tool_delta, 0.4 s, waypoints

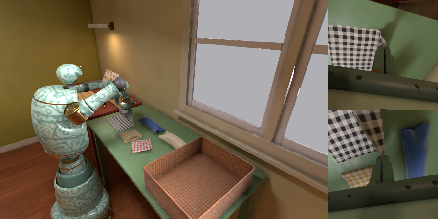R -297 691 1389, 16 98 11, 77 -20 60, 2. L -458 689 1595, 15 98 13, 77 -20 60, 2. Base. Camera 819, 0 43 90, 100 0 0

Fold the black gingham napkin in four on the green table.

R496453506487500500499 L497454508487500500498 B500500500
